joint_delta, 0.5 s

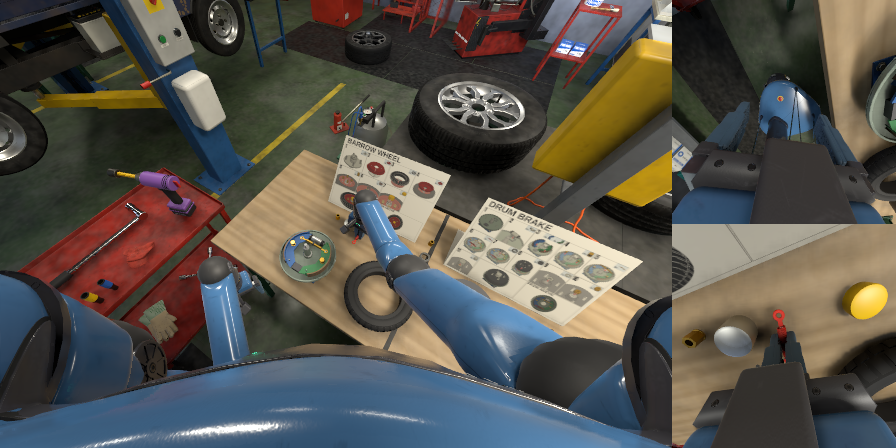R joints -15 33 45 0 -78 52, 592 -77 33, 0 0 -100, -60 -80 0, 10. L joints 21 -18 122 0 -104 9, 309 302 106, 1 0 -100, 50 -86 1, 94. Torso joints 840. Base. Camera 100 2 892, 53 2 -85, 3 -100 0

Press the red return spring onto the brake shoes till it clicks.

R449365799501334408490 L499501499500500501500 B500500500
